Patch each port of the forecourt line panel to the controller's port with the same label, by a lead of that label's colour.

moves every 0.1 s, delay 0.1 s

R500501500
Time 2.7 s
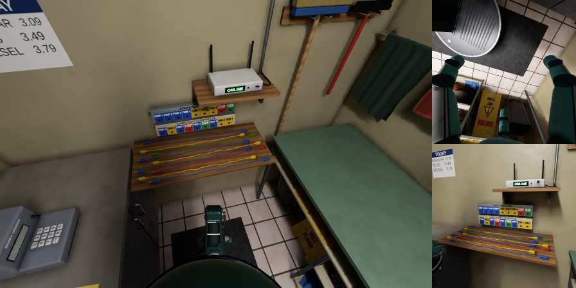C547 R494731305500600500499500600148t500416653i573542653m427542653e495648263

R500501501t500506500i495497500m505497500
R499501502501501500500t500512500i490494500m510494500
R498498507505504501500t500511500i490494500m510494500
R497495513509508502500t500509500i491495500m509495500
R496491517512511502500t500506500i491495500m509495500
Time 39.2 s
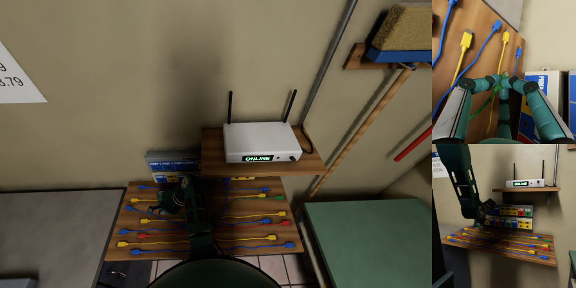C547 R438689347440566545526463589006t500484651i502501650m487508652e490644272

R537491511503519503500t499514493i496497498m515486489
R539491512503519502500t499514493i497497498m515486489
R540492512502519502500t499514493i497497498m515485489
R542493512503519502500i497497498m515485489
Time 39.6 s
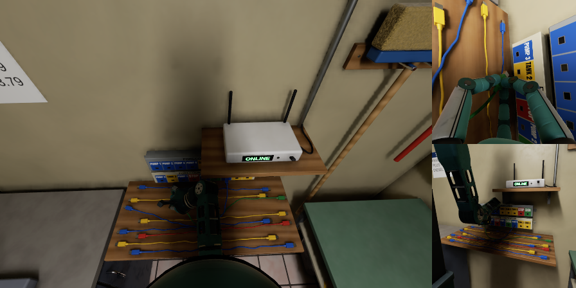C547 R453685352452562562550461578006t500484651i502501650m487508652e494647264

R544494511503519502500t499514492i497497498m515485488
R545496509503519501500t499514492i497497498m515485488
R546499506503519501500t499514492i497497498m515485488
R544504503504519501500t499514492i497497498m515485488
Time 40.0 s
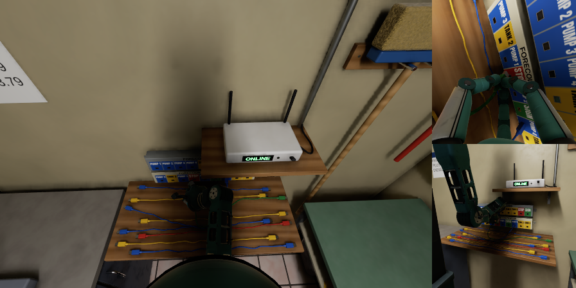C547 R472682357469559575570460560006t500484651i502501650m487508652e497648259

R543509500504519501500t499514492i497497498m515485488
R539515499504518501500t499515492i497497498m515484488
R534520501504517500500t499515492i497497498m516484488
R524518503503513500500t499515492i497497498m515484488
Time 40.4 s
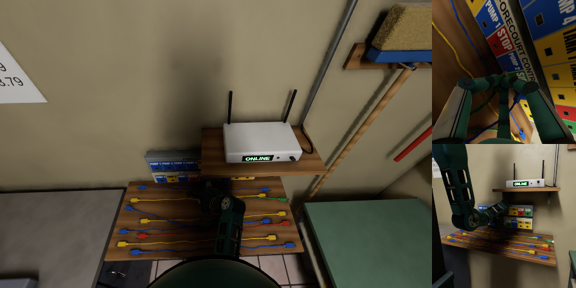C547 R490684357489554583583459538006t500484651i502501650m487508652e497649251

R513512505502508500500t499515492i497497498m515484488
R505506504t499515492i497497498m516484488
Rt499515492i498497499m515484488
Rt499515492i498497499m515484488
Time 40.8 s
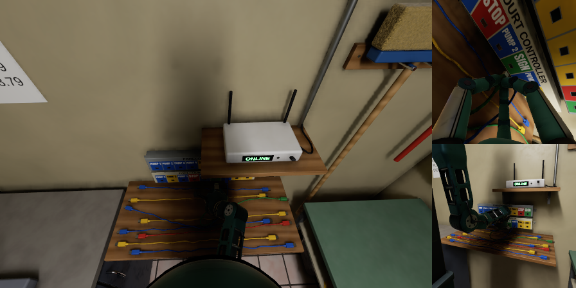C547 R497689359500551586587458525006t500484651i502501650m487508652e497650250

Rt499515492i498497499m515484488
Rt499515492i498497498m515484488
R499501503t499515492i498497498m515484488
R499501506t499515492i498497498m515484488
R499502510t499515492i498497499m515484488
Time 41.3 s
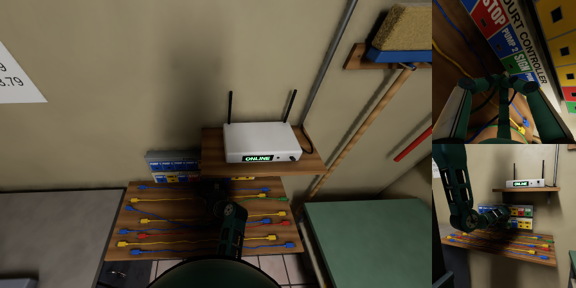C547 R497689360500551586587458525006t500484651i503502650m487508652e497650250

R499502514501500500500t499515492i497497499m515484488
R500502514t499515492i497497499m515484488
R500501512t499515492i498497498m515484488
R500501509t499515492i498497498m515483488
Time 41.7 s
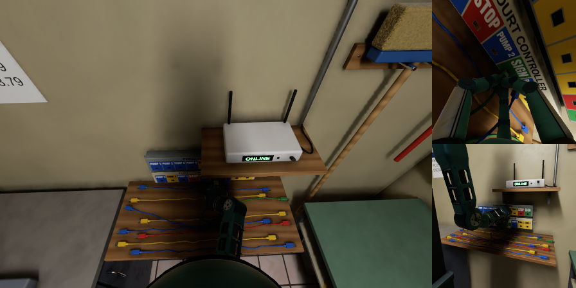C547 R497690364500550586587458525006t500484651i502501651m487508652e498649254

R500501507t499515492i498497498m515484488
R500501505t499516491i497497498m516483487
Rt499517490i496496497m518482485
Rt499519489i494495496m520481483
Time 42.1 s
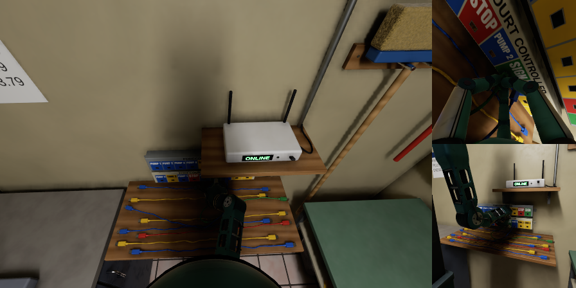C547 R497689367500551586587458525006t500484651i503502650m487508651e498649258

Rt499520488i493494495m521480482
Rt499519490i493494496m521480483
R500502505t499519490i493494496m520480483
R500502507t499519489i494495496m520480483
R500502509t499519489i494495496m520480483
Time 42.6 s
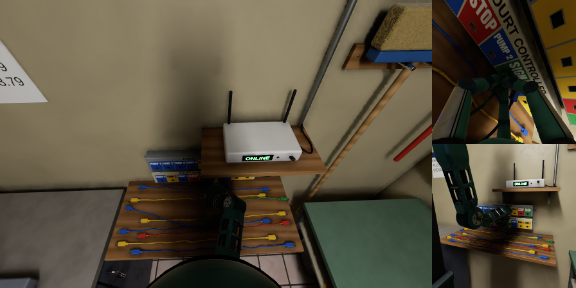C547 R497689367500551586587458525005t500485651i502501650m487507651e498649258

R499502511t499519489i494495496m520480483
R499502510t499519489i495495496m520480482
R500502511t499519489i495495497m520480483
R500503512t499519489i495495497m520480483
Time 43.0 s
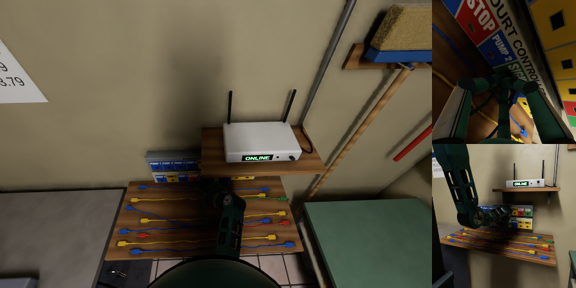C547 R497689369500551586587458525005t500485651i502501650m487507651e498648260

Rt499519489i495495497m520480483
Rt500516492i482490486m522487486
hold
Rt500515493i484491488m520488488
